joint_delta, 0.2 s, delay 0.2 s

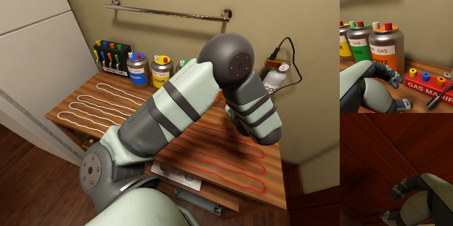R joints 170 32 10 99 76 -18 7, 431 -469 287, -1 0 -100, 34 -94 0, 26, tips 13 20 104, 20 58 105, 5 59 105, -8 34 56. L joints 129 -4 33 105 69 13 105, 583 187 120, 70 -7 -71, -13 -99 -3, 30, tips 12 -18 105, 20 -61 106, 5 -61 106, -8 -34 55. Torso joints 593. Base. Head 52 50. Camera 102 59 582, 40 50 -77, 78 -62 0

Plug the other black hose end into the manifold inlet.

R501500500501500500500501t500500500i500500500m500500500r500500500 L448482481444488504487499t500500500i500500500m500500500r500500501 B500500500
